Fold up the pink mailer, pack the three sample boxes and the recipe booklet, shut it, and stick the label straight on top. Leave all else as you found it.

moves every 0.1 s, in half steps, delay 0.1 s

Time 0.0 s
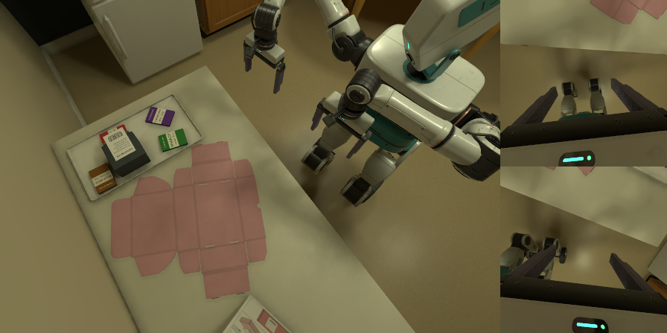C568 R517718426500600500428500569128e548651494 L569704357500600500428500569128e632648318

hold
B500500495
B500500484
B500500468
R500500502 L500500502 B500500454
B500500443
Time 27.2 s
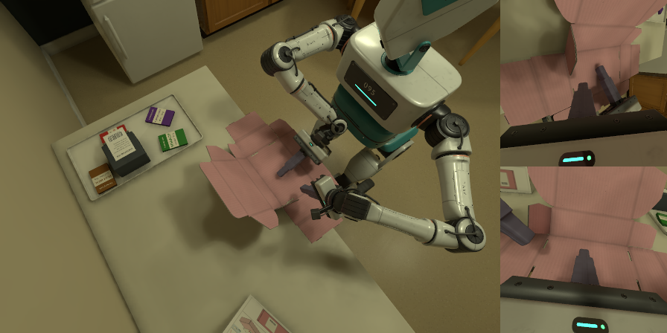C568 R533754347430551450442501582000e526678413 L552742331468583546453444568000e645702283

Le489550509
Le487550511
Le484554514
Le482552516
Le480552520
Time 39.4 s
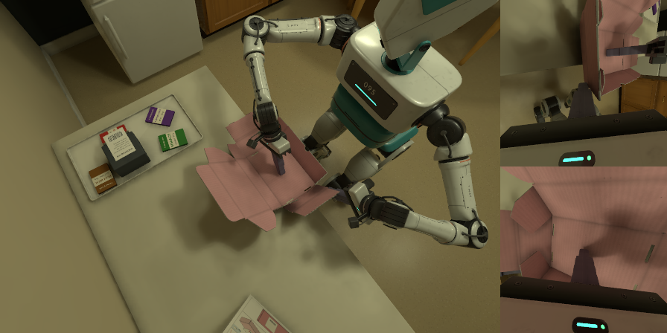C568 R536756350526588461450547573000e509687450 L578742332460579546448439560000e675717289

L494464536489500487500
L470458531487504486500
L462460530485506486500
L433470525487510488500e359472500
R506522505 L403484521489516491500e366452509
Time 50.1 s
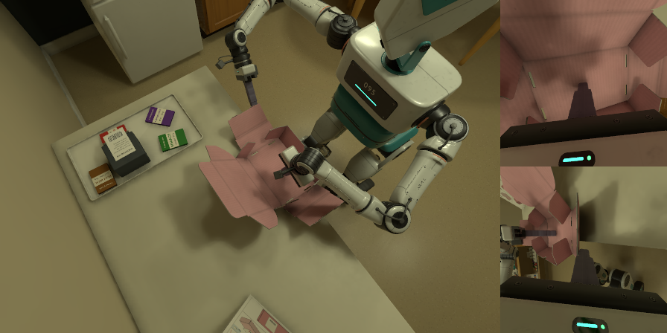C568 R513740404529568432473574562000e529693513 L537756351483596524446471579000e610716300

R518502409504486502500
R522508414506484503500
R525514420507482505500
R519524436507484505500e464492429
R486534484494492497500
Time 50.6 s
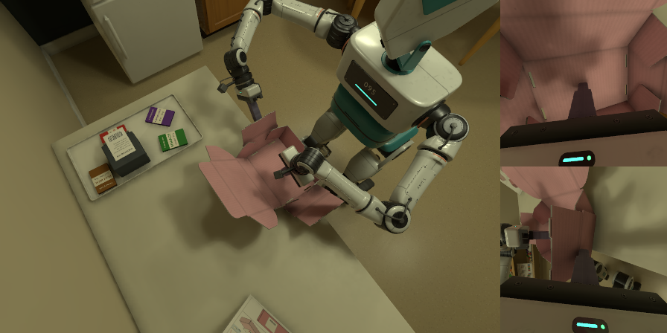C568 R519741382537572442460569561000e515692491 L537756351483596524446471579000e610716300

R452538535479498488500
R438542567479502488500
R441540574489502493500 L502520500
R443524578500500500500 L500496502498500496500
R445508578509500505500 L500466498495494493518
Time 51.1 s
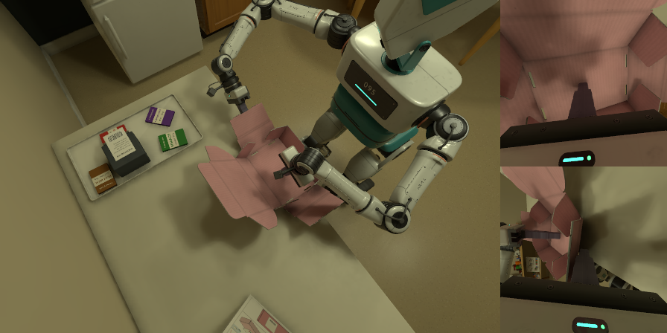C568 R507751394544563435465578552000e520699500 L537756351483596524446471579000e609715300

R466498552509500505500 L508430485493470489500e480446500
R488498519 L518408470492444481538e487402488
Re498494498 L525408459491428477500e496374483
L530414453491422477540e511374489
L527442455494420481540e515414494
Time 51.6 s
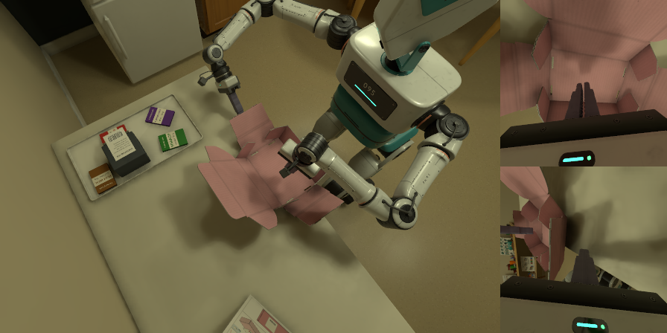C568 R501751403542566438463575555000e520697502 L541736344491599511414487549027e607689298

L523472456495416487540e519452492
L523494454495416491540e521474488
L523502454497416492540e526486485
L523504454497416492532
L521504456497422494500e523486489
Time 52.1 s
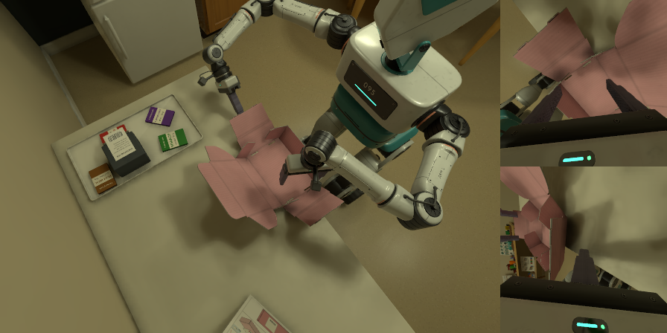C568 R501751403542567438463575555000e520697502 L548730331498600502404499472126e614681295

L513504473496452496500e515488494
Le504496498
L500502500500498500500
hold
L500500500
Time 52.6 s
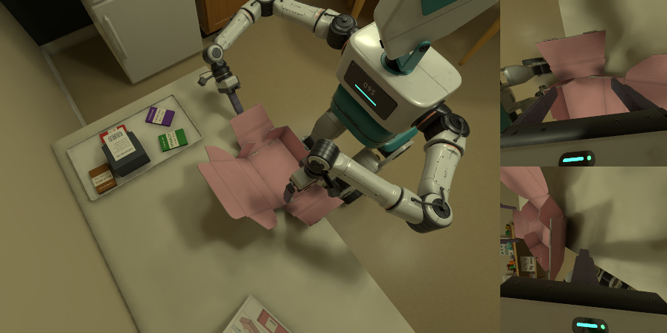C568 R501751403542567438463575555000e520697502 L550731327500600501417500444128e616680294

hold
hold
R502500500
L500498502
hold
hold
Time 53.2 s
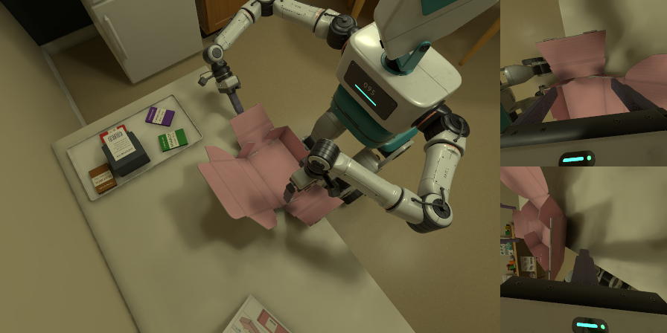C568 R501751403542567438463575555000e521697502 L550730327500600501417500445128e616679294

hold
R505490494500500500525 L502516496500496500500
R507482489500500500540 L503530494498492500500
R510478485500500502540 L503532494
R510478485500500500540 L502524498
R512478481498500498540 L506516503
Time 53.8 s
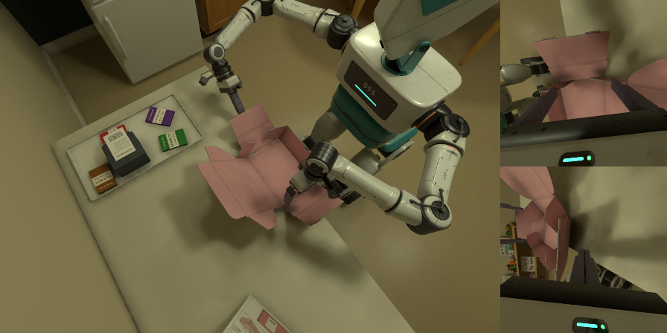C568 R503747401542567438462574555023e520696501 L550736326500600499419499442128e617682293

R515480476496500498540 L509518507502500498478
R517480474492500497500 L509520511
R517478472491500495508 L506524515502502496460
R520480470491498493500 L500528516500504498460
R520480468491500493506e495494493 L494530515500504498460
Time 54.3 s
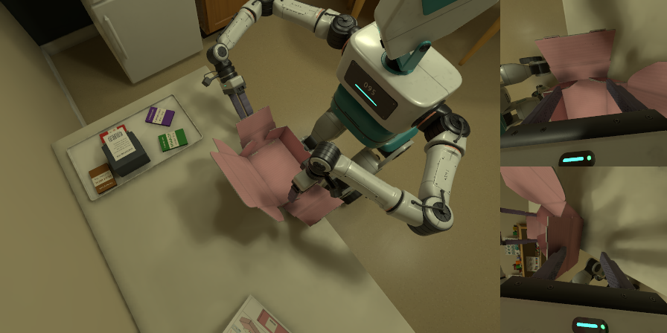C568 R507741394544562435465578551080e519697500 L552737328500600499418499442085e617683293

R520482468493500493500 L494532515502502498473
R518484470493500495500 L495530511502502498477
R517488472 L497528508
R515492478 L496522502
R508498485
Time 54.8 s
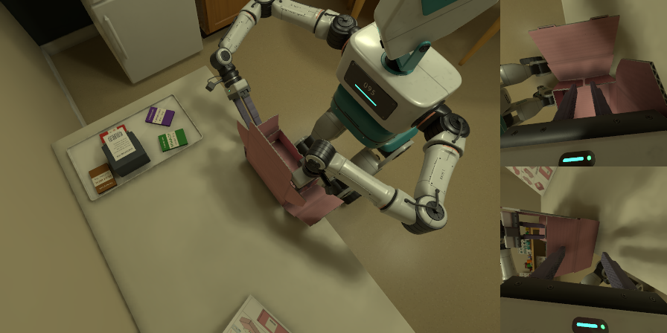C568 R513737386546556432468583546086e518696497 L551740331500600499417500444032e615684294

L498520502
hold
hold
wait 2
R496502500
hold
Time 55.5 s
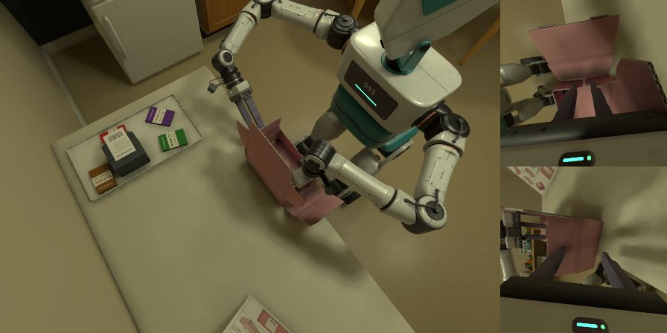C568 R513737385546556432468583546086e518696497 L551740331501600500417500444032e615684294

R498502498
hold
R498502498
R501502494500500498486
R513500475500500500500
R525500457504500502479
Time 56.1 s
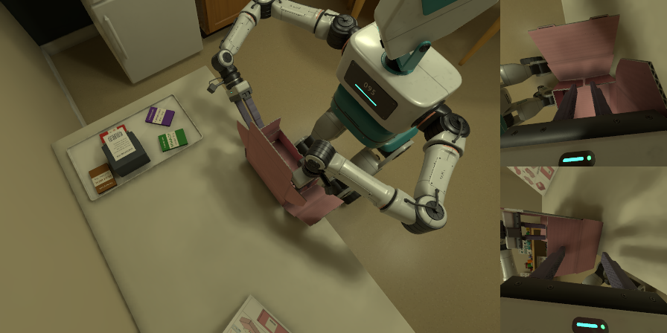C568 R514737384547556431468583546086e517696496 L551740331501600499417500444032e615684294

R530508451513500508500
R527520457523500513494
R520518468528500519500
R512518481534500522495e482456446
R505520491537500524500e485448440
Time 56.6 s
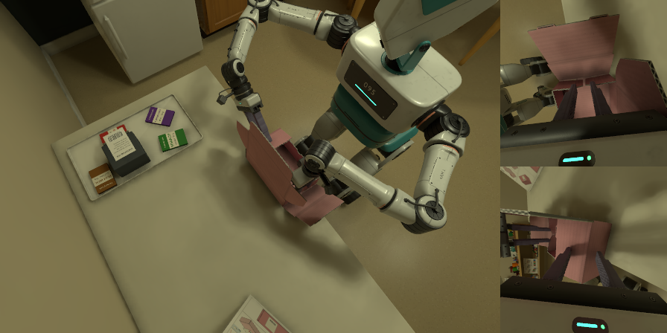C568 R521739374539572443459569559054e512689484 L551740331501600499417500444032e615684294

R502520496537500524496e489448438
R500520498537500524500
R500522498539500525492 L498520500500500500504
R498528500541500527500 L498516500
R498530500537500524494 L498514500
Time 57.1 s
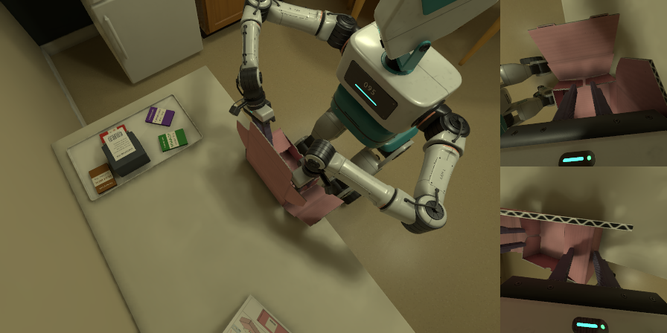C568 R521743373518595473447533578043e511676464 L551740331501600499417500444032e614684294

R498538502536500522500 L498514500
R498546502532500520500
R498548504521500514500e506494448
R496546504509500507462e501506474
R496530504e499508492
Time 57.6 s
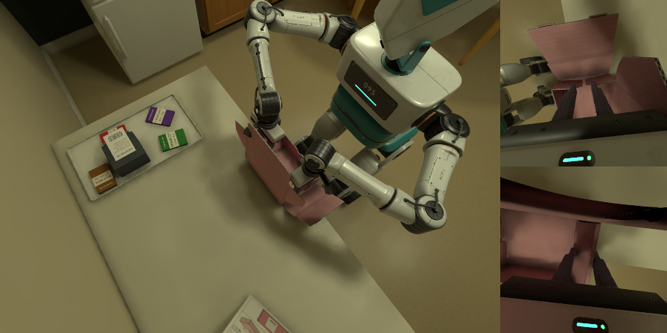C568 R520752374499600499444500583031e512672448 L550740331500600499417500444035e614684294

R500514500500500498500
R498512504
R497508506 L500516498
R495508509
R492506513
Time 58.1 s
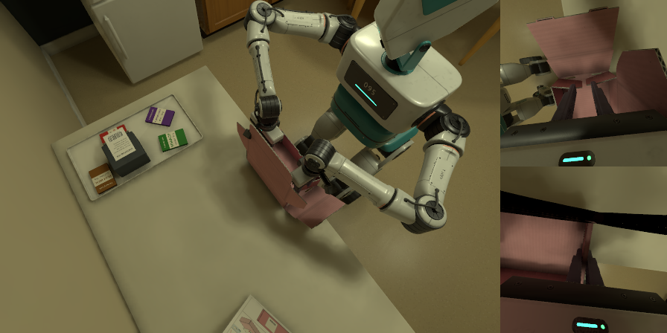C568 R519753375499600499444500583009e512672449 L550740331500600500417500444035e614684294

L500514498500500500500
R493508511
R493516507
R495526509
R493536511
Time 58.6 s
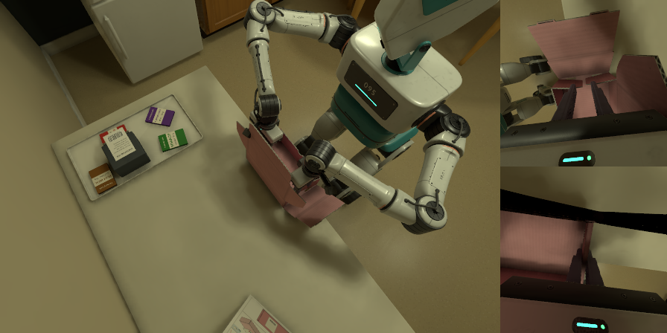C568 R519753376500600499444500583009e512672450 L550740331500600500417500443035e615684294

R492546513
R494554513
R494556515
R494550515
hold
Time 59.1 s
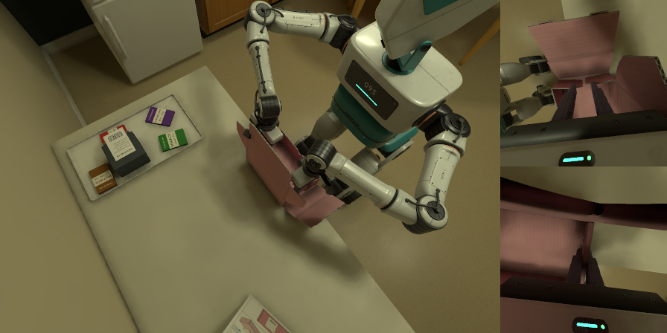C568 R519756376499600498444501583010e511674450 L551740331499600500417499444035e615684294

hold
R499528510 L499488494500504500488
R501520508504502498500 L499462490499508506478
R501518508 L496450483501520526500
L494456479503534543471
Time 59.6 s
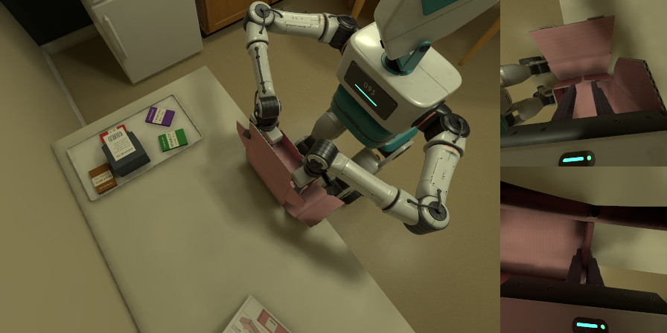C568 R519756376499600498444501583009e512674450 L550735330495600500415496448031e620682291

L493464477502538551500
L491464475502540551495
L489462456496546538500
L483464440487548525500
L461478439486538513500e512500497
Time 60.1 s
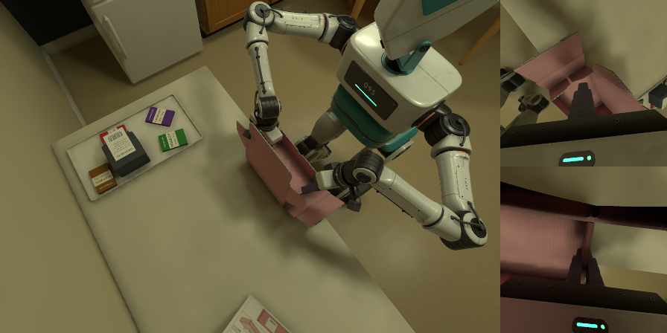C568 R519756376499600498444500583009e511674450 L548724320457590509411458484000e643688284

L442494445489526505500
L429502452492516501500
L433508452494514501500
L477508439501524506500
R503518506 L526508427511538509500
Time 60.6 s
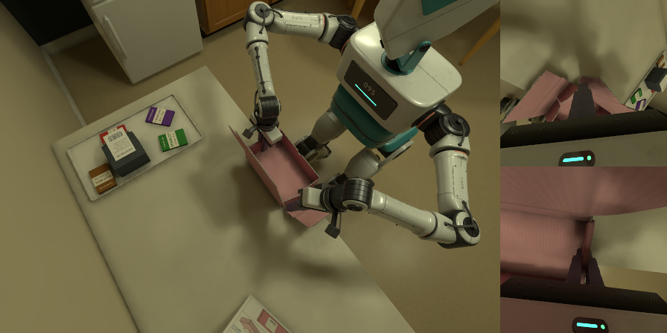C568 R519756376499600498445501584009e512674450 L534722306455588514412454508000e635688285

L555516422513546512500
L560524432511550513500
L567540443506554519500
L574554452501558522500
L579560461497560524500
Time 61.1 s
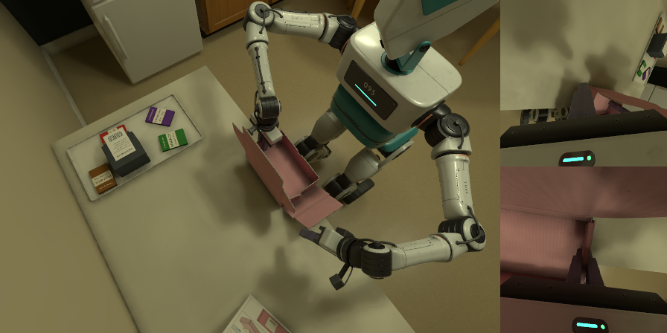C568 R519756376499600499445500583009e511674450 L550729287457580542431441541000e648698283

L576560472497558524511
L564558505500538516500
L552554542505518511524
L547550568507506507500
L540544571507502505500
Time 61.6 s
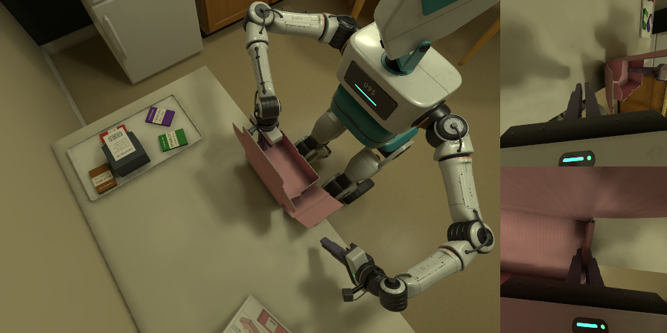C568 R519756376499600499445500583009e512674450 L568745289461572558460430560024e663705284

L523526547
L506510517
Le498490498
hold
hold
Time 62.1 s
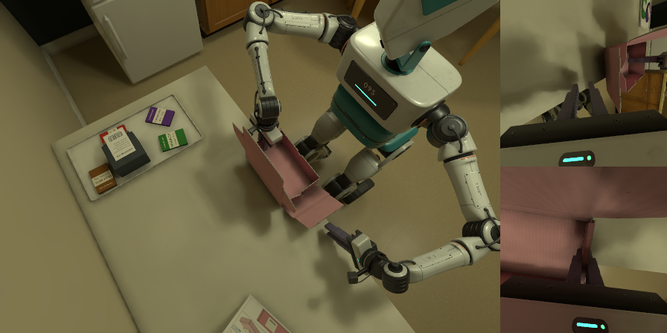C568 R519756376499600499445500583009e512674450 L573750297460570560462428558024e669704285

L482488520504500502523
L465476540507500505540
L458474550509500505540
L460474550509500505540
L462472550509500505527
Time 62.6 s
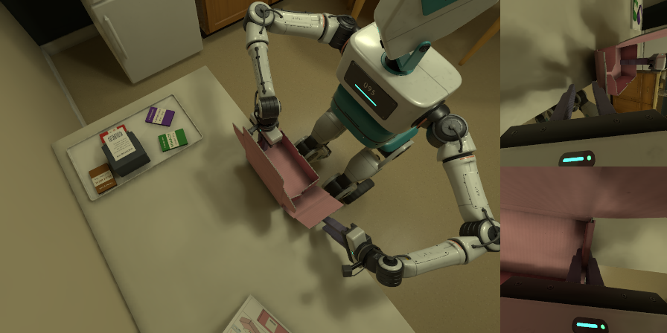C568 R519756376499600499445500583009e512674450 L565745306458565563464424554062e665706284

L464472552511500507517
L464472552511500507500
L464474552511500507489
L466480550
L469490547502500500482
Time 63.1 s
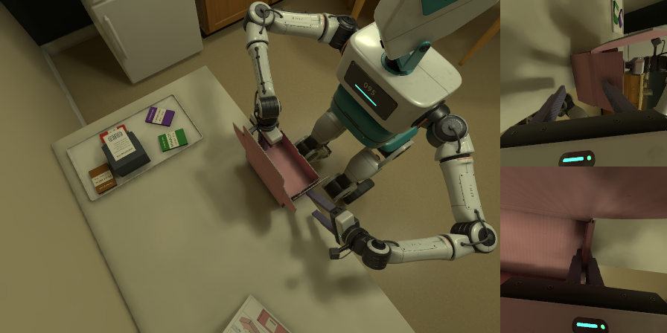C568 R519756376499600499445500583009e512674450 L556737320454556569469417547086e660708284

L471502543493500495500
L471510541485500490476
L476514535479502486500
L483518526474502483471
L490518517470500480500e448466500
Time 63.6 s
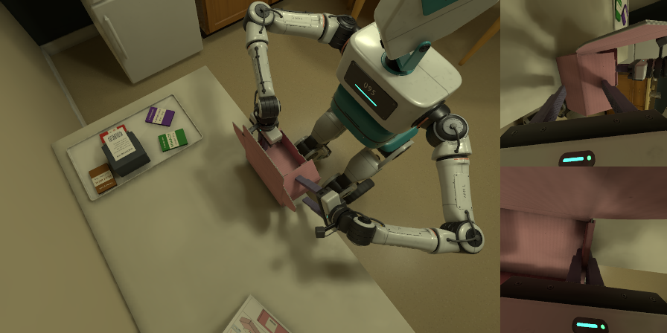C568 R519756376499600499445500583009e512674450 L549738331460568562463426556077e648706284

L498520504466500478486
L498518502464500478500
L498518502464500478495
L498520502466500476500
L498520502466500476492
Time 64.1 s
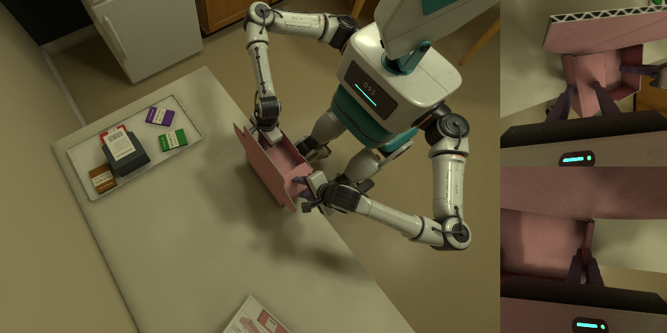C568 R519756376499600499445500583009e512674450 L548742332476590535450457575048e632696286

L500522500466500478500
L498524500468502478495
L500536498472502479500
L500546500476500483500
L502552498485500490500
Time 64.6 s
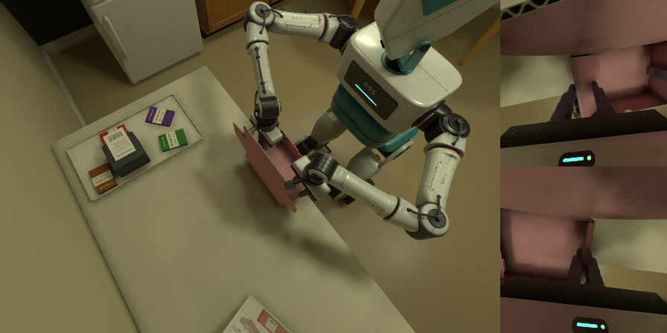C568 R519756376499600499445500583009e512674450 L548747331497600506445493583039e615690293

L502546496493500495461
L502530496
L498520502
L502518498
L505516493
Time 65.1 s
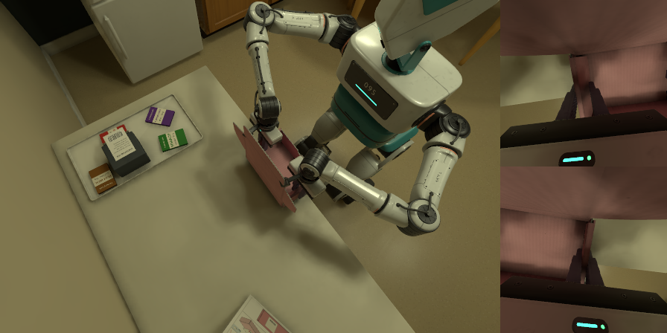C568 R519756376499600499445500583009e512674450 L549752330499600500445500583026e614691293

L507514489
L508514487
L507514489
R501518506 L507516489
R501520506 L507524489
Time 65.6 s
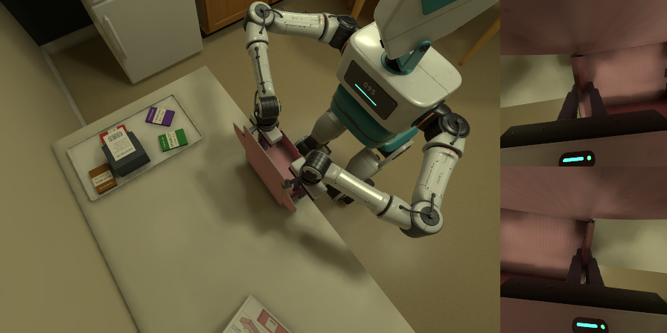C568 R519756376499600499445500583009e512674450 L549752330498600502445497583022e616691292

R501522506502500498500 L509534489
R501526506 L512544487
R501528506 L512554487
R501532506 L514562485
R501534506502502498500 L514570485
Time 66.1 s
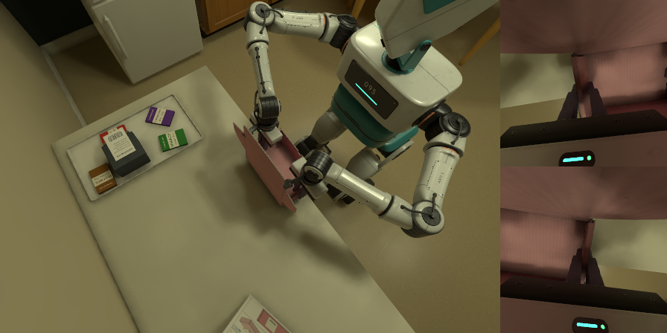C568 R519756376499600499445500583009e511674450 L549752330496600502445496583023e617692292

L516566486
hold
hold
hold
L512530485
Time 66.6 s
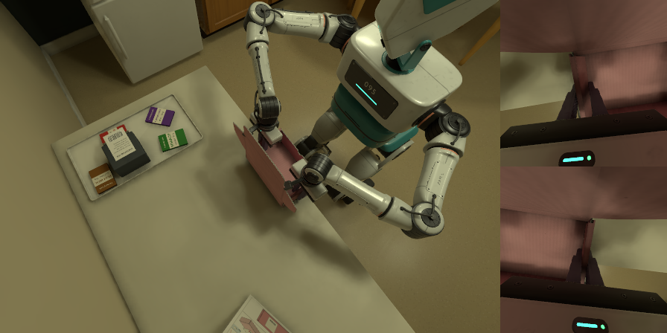C568 R519756376499600499445500584009e511675450 L549755330495600502445496583023e617693291

L510512487
L507508491
L502504498497500494506
L495502506
L492500513500500496529
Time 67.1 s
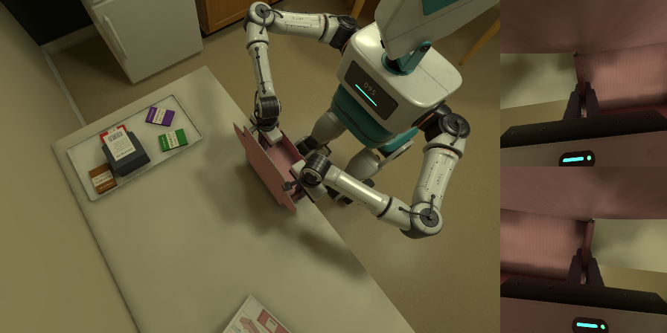C568 R519756376499600499445500584009e511674450 L550755328499600500445500583009e616692292

L490498515
L491498507502500498477
hold
L500502498
L503500492
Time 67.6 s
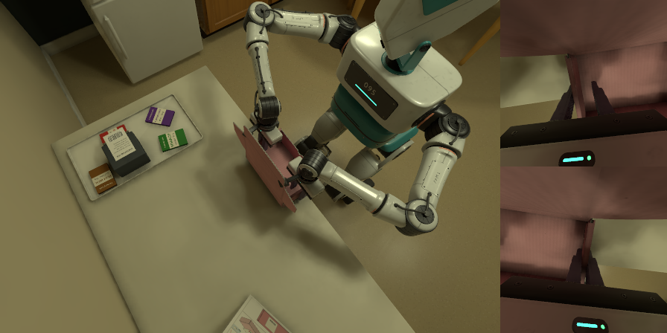C568 R519756376499600499445500584009e511674450 L549754331500600500445500584038e614692293

L503498490
R501534506 L498498502
L500498498
hold
L498502498
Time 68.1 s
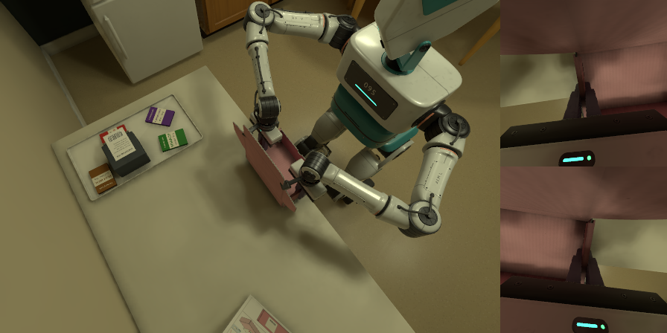C568 R519756376499600498445501584009e511674451 L550753328501600500445501583009e615692293

L500510498
L500520498
L502526496
L502536496
L504546496e507514495
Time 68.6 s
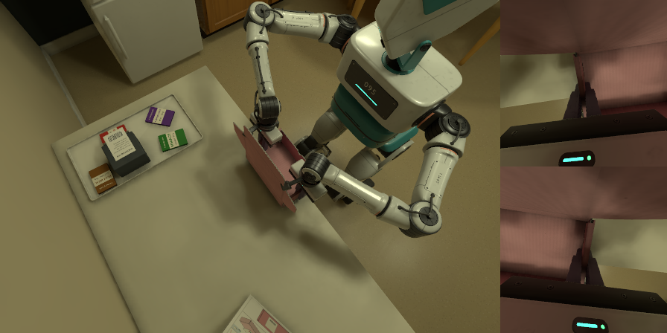C568 R519756376499600499445500584009e511674450 L550754328500600500445500584009e616692292

L507552495e509514495
L507548495
hold
hold
hold
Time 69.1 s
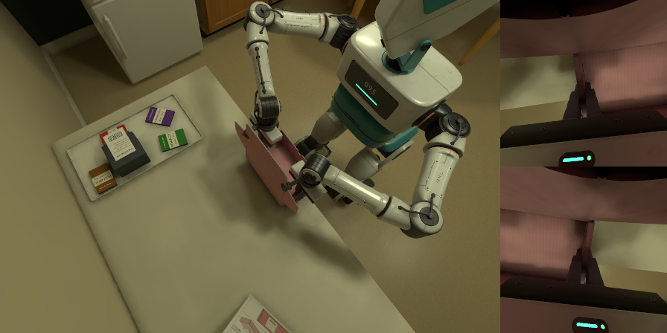C568 R519756376499600499445500584009e511674450 L550756328499600500445499584009e616692292

R500494502e504488500 L502494496
R498452498e508472501 L496450498
R485416492e510464499 L485414494
R475406491500498500500e513462495 L475406493500498500500
R469412486 L469412488
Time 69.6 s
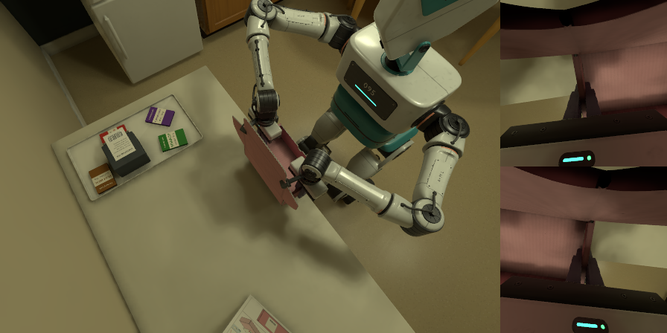C568 R516742375500600499445501584009e514668450 L548742327500600500445500583009e614685294

R471420487 L471418487500498500500
R483450492 L483450494
L492486499
L498502500
R500502500
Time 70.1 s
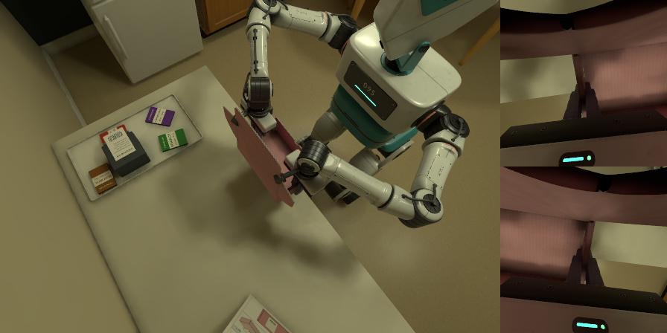C568 R512731373500600500445500583009e515664449 L544730325500600500445500583009e611680297

hold
B501500504
B503500510
B505500518
B507500526
B508500533
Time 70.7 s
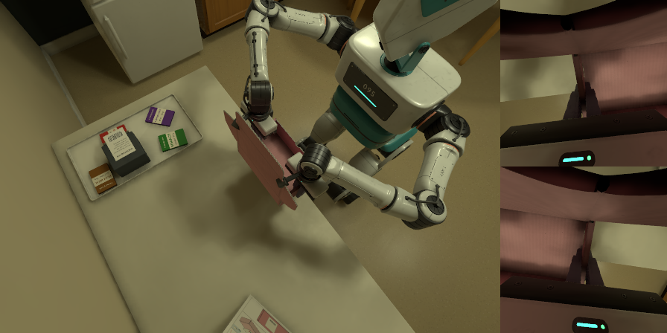C568 R512731368500600499441501581009e512664442 L546730321500600500441500581009e615680295

R500502498 L500500498 B510500539
R502500498 B512501545
B513501552
B514501558
L502500500 B516501563
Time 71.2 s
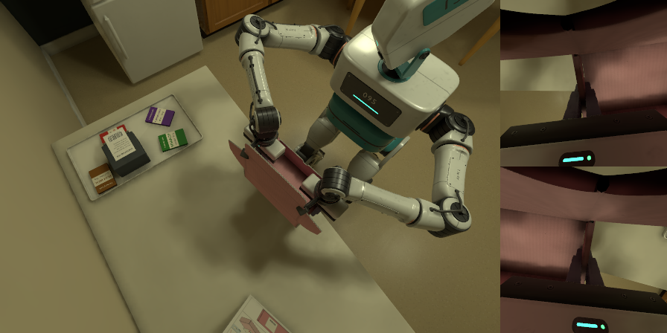C568 R518731344500600499428501570009e505664415 L559730304500600500428500570009e633680290

R500502498 B517501567
R500502498502498500500 B518501571
B519501574
B520501577
B520502580
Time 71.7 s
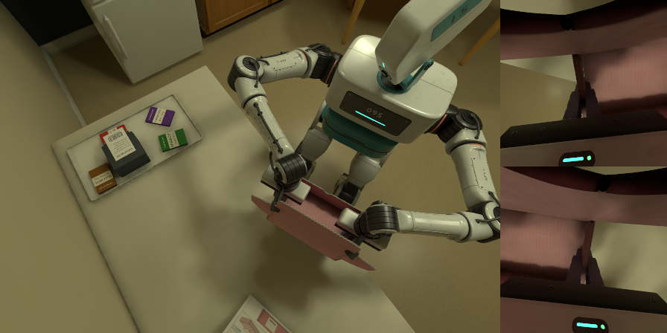C568 R534731310500600500412500548009e503664373 L585730282500600501412500547009e660680289

B520502581
R502500500 B520502582
B521501582
B521501582
B520501581
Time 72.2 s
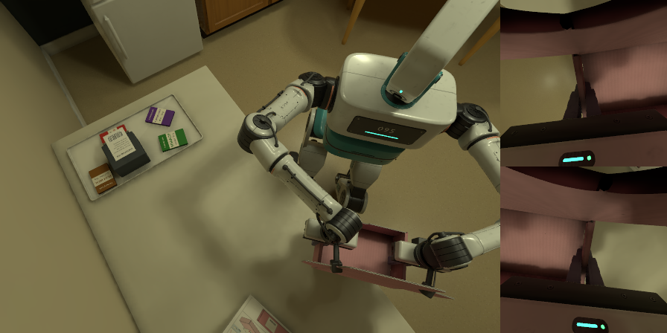C568 R567731275500600500401500515009e514664328 L624730266500600501401500515009e691680297

B520502579
B519502576
B518501572
B517501569
B517501565
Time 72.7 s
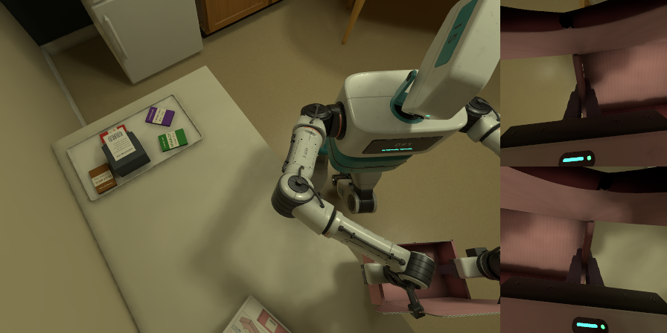C568 R600731257500600500401500489009e537664292 L657730264500600501401500488009e715680312

B515501560
B514501554
R498500502 B512500548
B511500542
R498500500500500500500 B509500536
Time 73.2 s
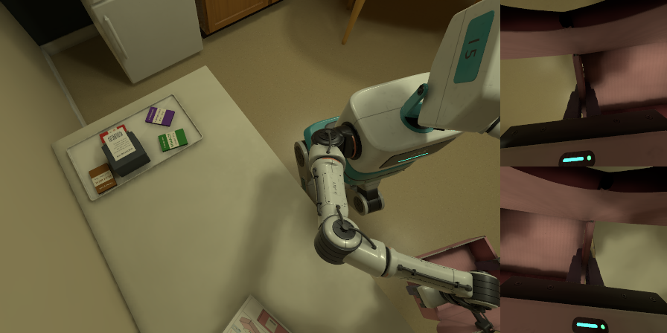C568 R628731249500600500405500468009e558664271 L683731268500600501405500468009e728680327

L498498498 B507500529
B505500521
B504500514
R498500502 L498500500 B502500507
B497500503
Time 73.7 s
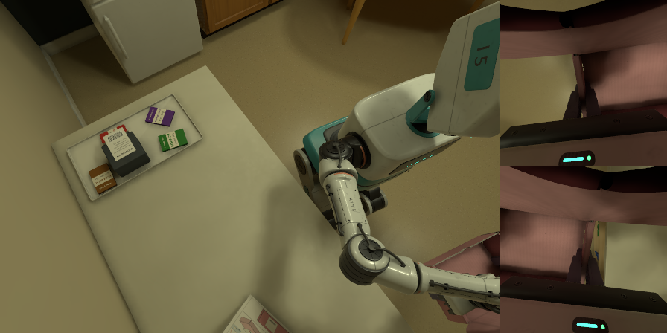C568 R640731248500600500408500460009e566664264 L693730271500600501408500460009e732680332

B488500504
R500500502 B478500508
B469500512
B460500515
B452499519
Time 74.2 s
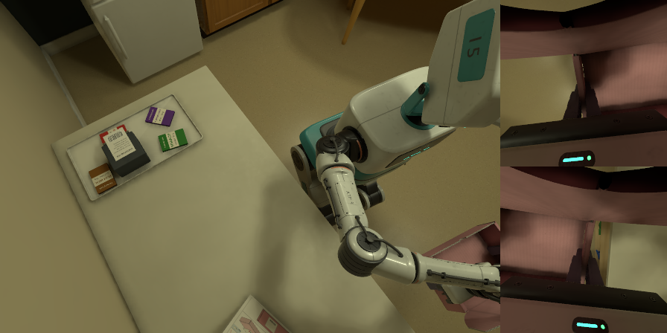C568 R639731258500600500410500457009e565665275 L691731283500600501410500457009e728680348

B445499521
R500498502 B440499523
L500498500 B436499525
B434498526
B434498525
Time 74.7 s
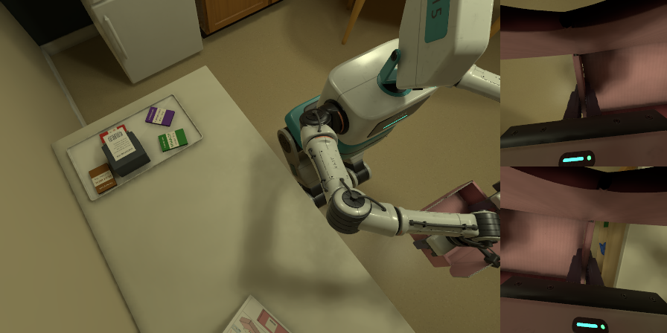C568 R635731290500600500414500449009e559664300 L684731319500600501414500449009e715680389

B435498525
B437499524
B441499523
B446499521
B453499518
